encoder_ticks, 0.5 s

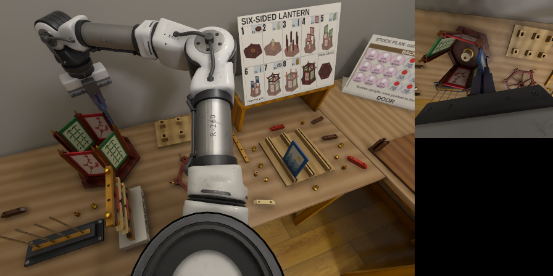R joints 7 108 -93 84 -72 89 39, 702 334 261, 0 0 -100, 60 -80 0, 3. Torso joints 675. Base. Head 0 52. Camera 245 0 679, 62 0 -79, 0 -100 0
2128,3272,988,3006,1228,3060,2497,3,675,0,0,2048,2049,2640

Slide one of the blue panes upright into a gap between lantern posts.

2129,3211,932,3036,1172,2991,2515,0,675,0,0,2048,2048,2639
